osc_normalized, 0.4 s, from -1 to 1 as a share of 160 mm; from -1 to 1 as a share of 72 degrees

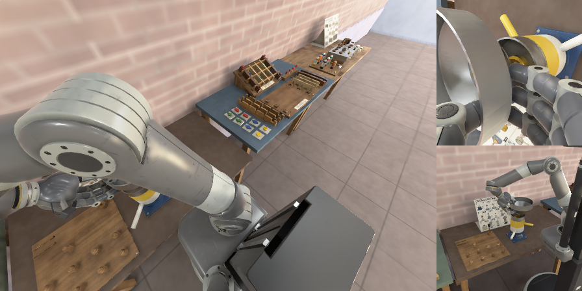R 402 269 292, 8 -62 -78, -10 77 -63, 0, tips 0 -9 174, 30 7 177, 0 10 178, -30 6 176. Base. Camera -4 109 793, 45 -39 -80, -65 -76 0

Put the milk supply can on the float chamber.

[-0.027, 0.179, -0.030, 0.000, 0.000, 0.000, 1.00, 0.000, 0.000, 0.000, 0.000, 0.000, 0.000, 0.000, 0.000, 0.000, 0.000, 0.000, 0.000, 0.000, 0.000, 0.000]
